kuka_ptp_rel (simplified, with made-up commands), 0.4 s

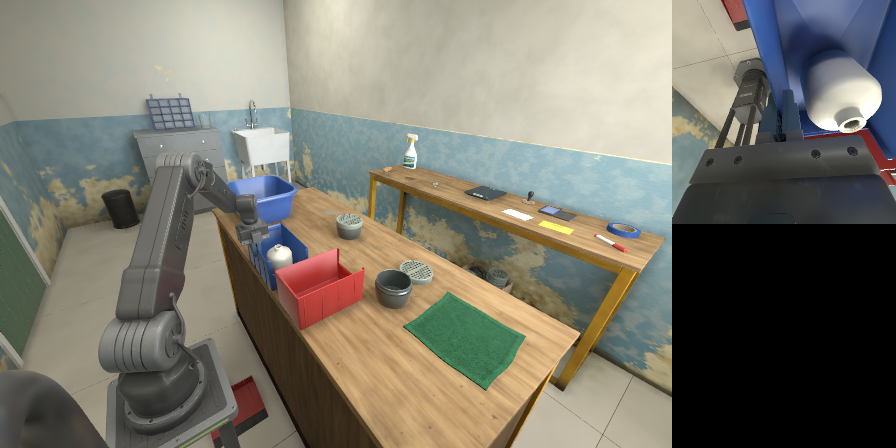R joints -59 46 84 -2 49 152, 313 415 105, 3 0 -100, 100 -2 3, 3. Camera 72 -425 636, 51 73 -46, 82 -57 0

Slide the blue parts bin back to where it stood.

PTP_REL {A1 2.62, A2 2.63, A3 -5.36, A4 0.16, A5 2.63, A6 -2.81}
GRIP(0.2)
